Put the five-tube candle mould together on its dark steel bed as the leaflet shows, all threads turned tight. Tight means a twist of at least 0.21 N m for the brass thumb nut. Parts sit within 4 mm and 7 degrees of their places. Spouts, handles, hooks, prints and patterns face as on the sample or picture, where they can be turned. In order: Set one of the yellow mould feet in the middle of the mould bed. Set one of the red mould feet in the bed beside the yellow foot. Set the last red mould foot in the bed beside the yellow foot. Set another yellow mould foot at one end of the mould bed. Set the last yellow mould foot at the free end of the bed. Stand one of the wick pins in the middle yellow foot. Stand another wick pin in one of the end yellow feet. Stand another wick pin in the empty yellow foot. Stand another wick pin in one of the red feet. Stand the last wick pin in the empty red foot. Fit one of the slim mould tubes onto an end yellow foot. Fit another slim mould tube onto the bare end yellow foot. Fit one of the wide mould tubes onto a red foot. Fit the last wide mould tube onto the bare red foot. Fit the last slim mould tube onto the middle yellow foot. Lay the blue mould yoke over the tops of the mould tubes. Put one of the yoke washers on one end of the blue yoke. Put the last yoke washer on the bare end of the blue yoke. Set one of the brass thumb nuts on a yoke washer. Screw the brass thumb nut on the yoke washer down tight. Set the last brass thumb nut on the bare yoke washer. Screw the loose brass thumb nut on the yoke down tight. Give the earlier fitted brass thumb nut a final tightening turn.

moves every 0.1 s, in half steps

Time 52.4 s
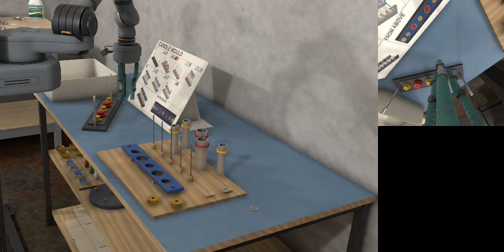C522 R447645688499600501547501412030e440522651

R547478402
R549476403
R549476403
R549476403
R549478403
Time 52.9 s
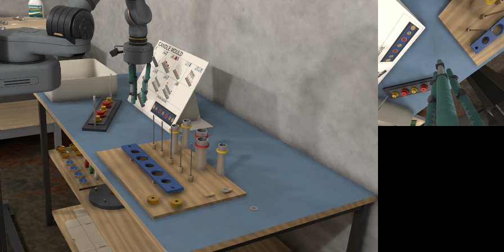C522 R462638659500600501547501412030e448513631

R550478401498500499500
R550480401
R547482404
R544486411
R536492430e511498442
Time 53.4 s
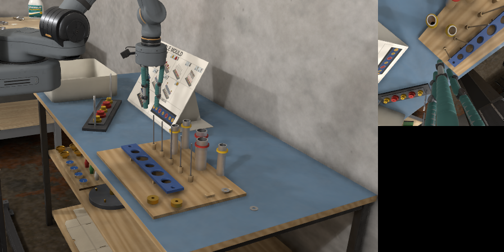C522 R474633635500600501547501412030e454508610

R524502453e509504465
R513504475
hold
hold
hold
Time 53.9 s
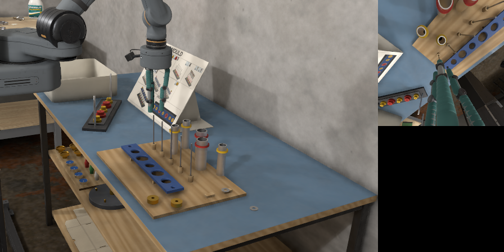C522 R479633627500600500547500412030e455508605

hold
R499514502500500500490
R499528504
R499536504
R499536504
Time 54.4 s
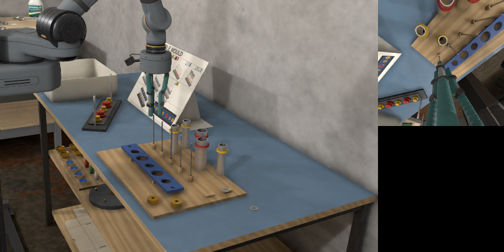C522 R479638627500600500547500412020e458512608

R499534502
R500528500
R500516500
hold
hold
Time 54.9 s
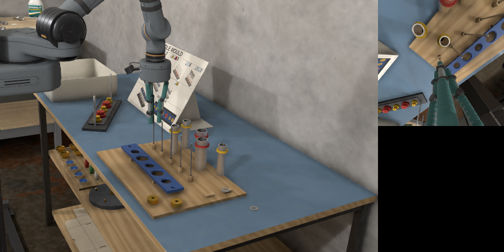C522 R478644627500600500547500412020e460516610

R501500498500500500480
R501500498
hold
hold
hold
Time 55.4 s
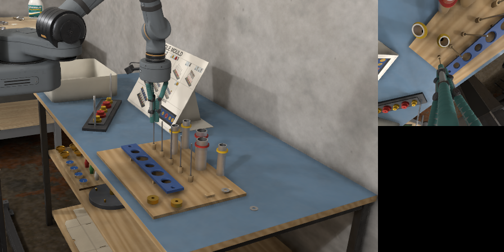C522 R479644627500600500547500412004e460516610

R499498502
R500486500
R497474501
R494468504
R489466515
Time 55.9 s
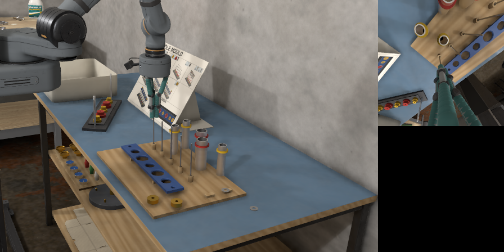C522 R478639627500600500547500412002e458512609

R473472542
R457480566
R445486583
R438488591
R438490593501500503500
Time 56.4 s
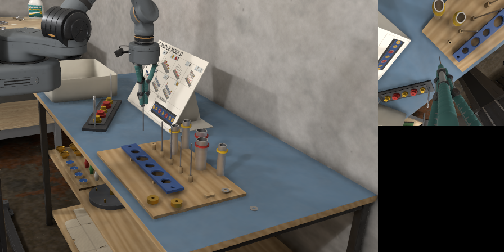C522 R466633645500600499547499412002e449509620

R437492593
R438492593
R438492593501498503500
R437492595e464512551
R437494595501500503500
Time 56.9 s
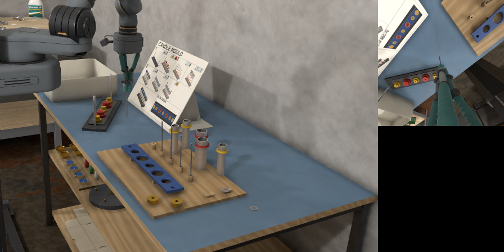C522 R449631670498600499547500412002e439510636

R436494592
R438494593501500503500
R439494594
R440496592
R442500586502500501500
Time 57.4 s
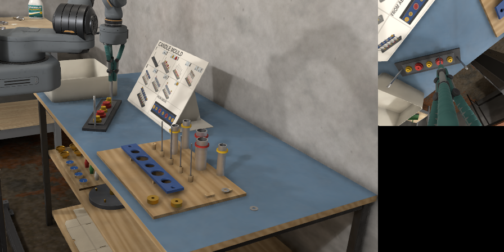C522 R433630693497600499547501412002e429515653

R447502577
R462506557
R479508533
R493506515
hold
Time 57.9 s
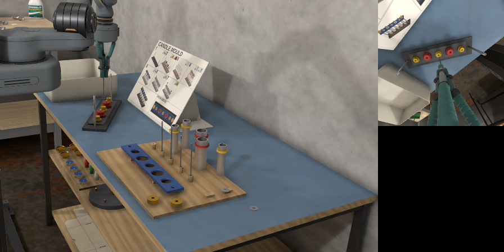C522 R423631709497600499547501412002e424519663

hold
hold
R500510500501500503500
R500522500
R500526500
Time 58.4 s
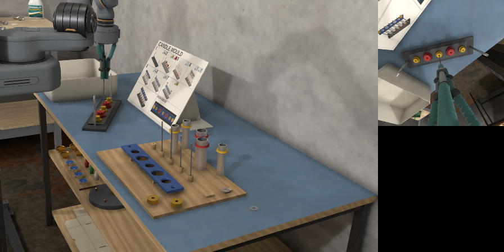C522 R423633708495600500547502412002e425521663

R500524500
R500520500
R498518499
R497516501
R500514500
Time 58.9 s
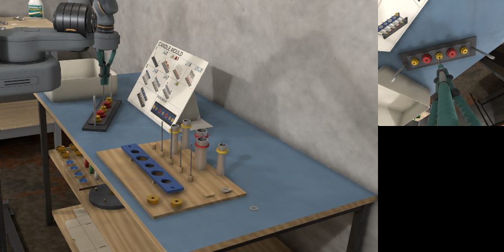C522 R423639709496600500547502412002e425524665

R500508500
hold
hold
R500500500499500502524
hold
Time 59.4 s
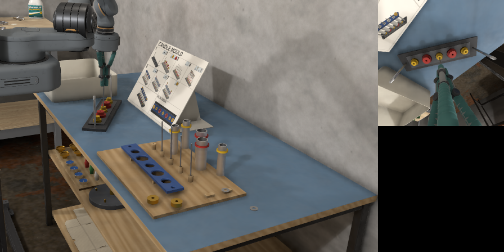C522 R423640708495600500547503412003e425525666

R500500500500500500500
hold
hold
hold
hold
hold
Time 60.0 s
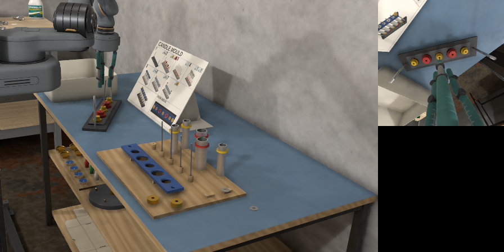C522 R423640708495600500547503412030e425525666

R500492500
R500480500
R503468499
R503458497
R511460485
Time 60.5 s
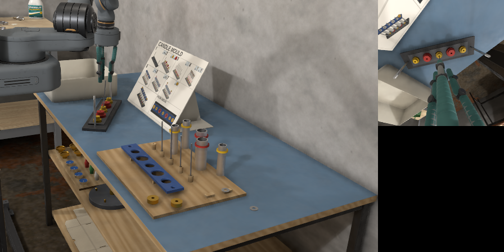C522 R423633708495600501547503412030e425520663

R525474464
R539486441
R551492422
R559494410
R560498408499500497500
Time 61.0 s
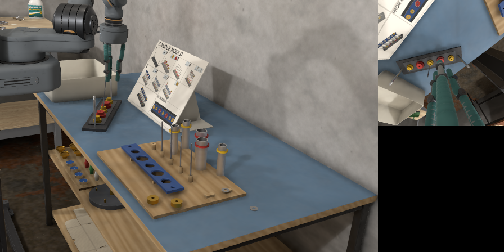C522 R434629692495600501547503412030e432513649

R560500408
R557500409e532490435
R559502410
R560502408499500497500
R560502408
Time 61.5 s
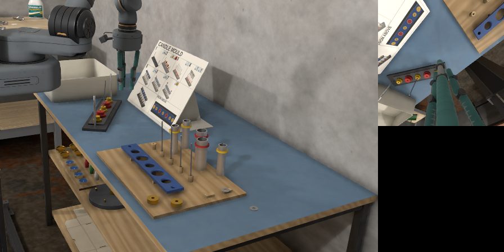C522 R449629670497600501547502412030e440509632

R557500409
R560502408
R560502408499502497500
R560502408
R559502410497500497500
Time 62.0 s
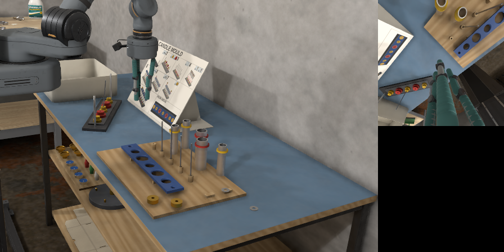C522 R467630642498600501546502411030e448506615

R559502410
R559504410499500497500
R556506413
R552508420
R542510436
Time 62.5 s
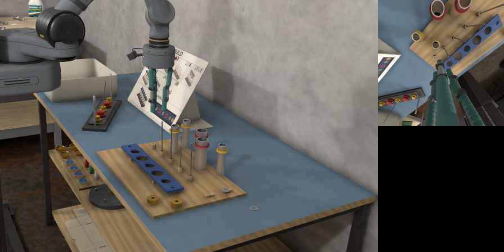C522 R483631619499600501547501412030e457507599

R528512459
R513510479
hold
hold
hold
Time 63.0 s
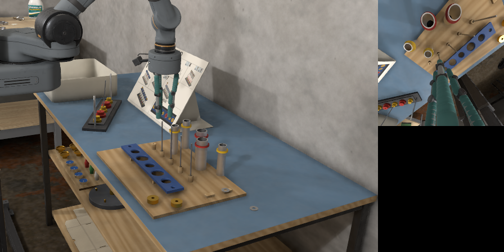C522 R486633613500600500547501411030e459509596

hold
R499514502500500500490
R499526502
R501536503
R502538501
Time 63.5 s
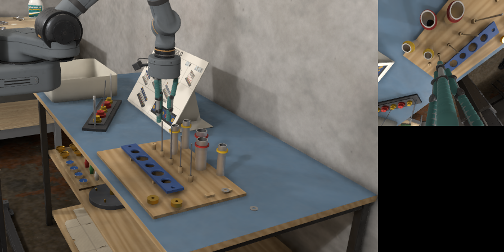C522 R486637613500600500547500412023e462512598

R500534500
R500528500
R500516500
hold
hold
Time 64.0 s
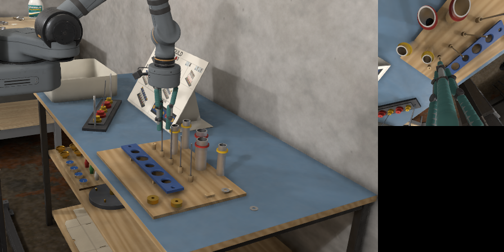C522 R486644613500600500547500411020e465516600

R498498499501500498480
R500500500500502500500e492502493
Re496506494
R500500500500500500500
hold
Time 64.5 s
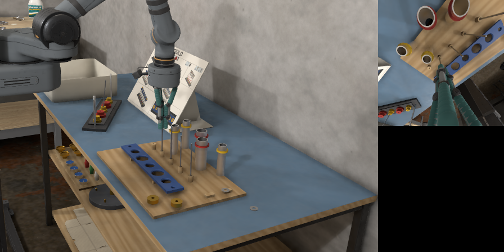C522 R486644613500600500546500411003e464516599

R500498500500498500500
R500486500
R500476500
R494468504
R487466513
